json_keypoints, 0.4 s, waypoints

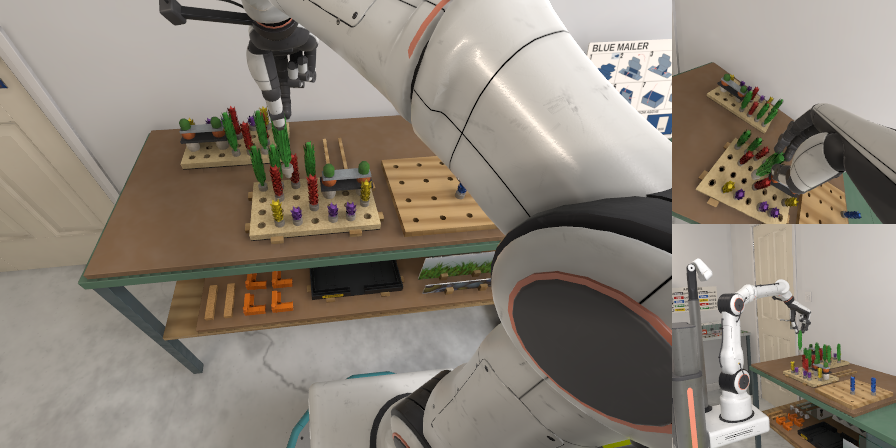R 572 202 312, 0 -1 -100, 100 0 0, 17, tips 22 47 176, 34 87 178, 9 83 178, -14 60 80, -31 59 72. Base. Camera 18 149 629, 65 -7 -76, -10 -100 0
{"arm": {"points": [572.5, 202.4, 431.7, 554.1, 201.8, 311.7, 590.8, 201.8, 311.7], "thumb": [21.8, 47.4, 176.0], "index": [33.7, 87.4, 178.2], "middle": [8.6, 83.3, 177.6], "ring": [-14.4, 60.0, 79.8], "little": [-31.2, 59.1, 72.1]}, "base": [0.0, 0.0, 0.000]}

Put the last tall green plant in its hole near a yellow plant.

{"arm": {"points": [572.8, 274.2, 374.9, 561.3, 274.6, 255.0, 583.3, 274.6, 254.9], "thumb": [22.5, 56.2, 173.5], "index": [32.9, 82.9, 176.8], "middle": [8.4, 79.4, 176.1], "ring": [-14.7, 59.7, 80.1], "little": [-30.5, 58.8, 72.3]}, "base": [0.1, 0.1, 0.000]}
